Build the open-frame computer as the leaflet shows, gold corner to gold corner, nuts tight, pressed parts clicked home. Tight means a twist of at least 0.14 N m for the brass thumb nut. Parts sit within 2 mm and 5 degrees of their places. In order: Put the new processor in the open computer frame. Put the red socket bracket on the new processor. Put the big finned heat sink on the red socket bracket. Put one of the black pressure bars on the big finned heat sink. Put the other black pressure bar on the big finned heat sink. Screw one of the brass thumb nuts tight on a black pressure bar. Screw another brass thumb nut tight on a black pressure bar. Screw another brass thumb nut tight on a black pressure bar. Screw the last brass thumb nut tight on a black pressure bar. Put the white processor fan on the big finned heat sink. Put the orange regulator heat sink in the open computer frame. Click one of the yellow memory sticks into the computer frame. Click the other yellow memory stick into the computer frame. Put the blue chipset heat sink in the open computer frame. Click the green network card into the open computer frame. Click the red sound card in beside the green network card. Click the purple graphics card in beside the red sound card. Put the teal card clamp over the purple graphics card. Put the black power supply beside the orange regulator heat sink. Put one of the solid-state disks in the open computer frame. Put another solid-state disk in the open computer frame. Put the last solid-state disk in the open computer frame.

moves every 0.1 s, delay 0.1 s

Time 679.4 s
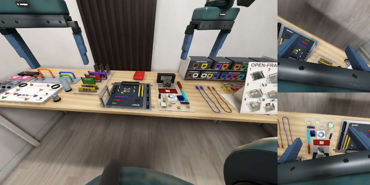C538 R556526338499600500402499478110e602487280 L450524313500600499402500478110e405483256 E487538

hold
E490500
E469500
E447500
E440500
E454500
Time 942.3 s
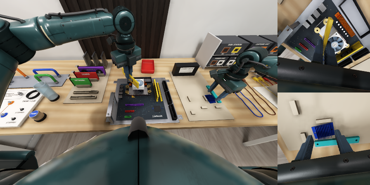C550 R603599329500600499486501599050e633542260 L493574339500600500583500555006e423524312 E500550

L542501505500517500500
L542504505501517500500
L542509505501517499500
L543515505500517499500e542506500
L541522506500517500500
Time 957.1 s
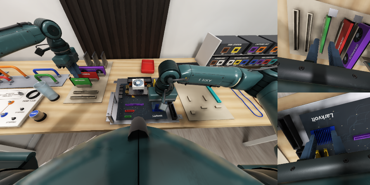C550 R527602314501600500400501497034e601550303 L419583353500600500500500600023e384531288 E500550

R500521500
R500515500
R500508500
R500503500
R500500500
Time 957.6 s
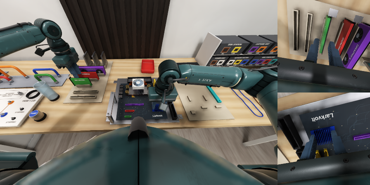C550 R527602313501600499400501497034e601550303 L419584353500600500500500600023e384531287 E500550

R500499500
hold
hold
hold
R500500500500500500510
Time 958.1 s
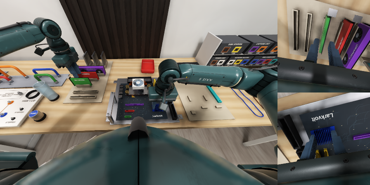C550 R527602313501600499400501497034e601550303 L419583353500600500500500600023e384531287 E500550

R500500500500500500506
hold
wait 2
R500499500
R500498500500500500460
R500498500
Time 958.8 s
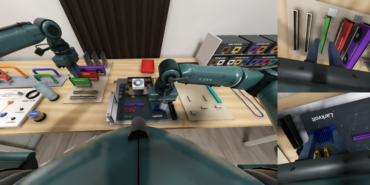C550 R527601313501600499400501497036e601550303 L419583353500600500500500600023e384531287 E500550

hold
hold
R500501500
R500505500
R500510500
R500514500e500503499
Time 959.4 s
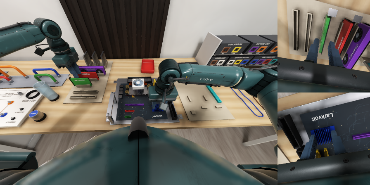C550 R527602313501600499400501497034e601550303 L419583353500600500500500600023e384531287 E500550

R500517500
hold
hold
R500510500
R500504500
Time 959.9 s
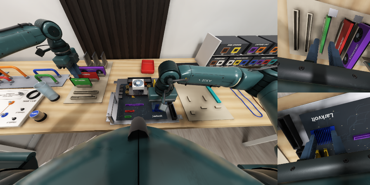C550 R527603314501600500400501497034e601550303 L419584353500600500500500600023e384531287 E500550

R500500500
R500496500
hold
hold
R500498500 L500505500
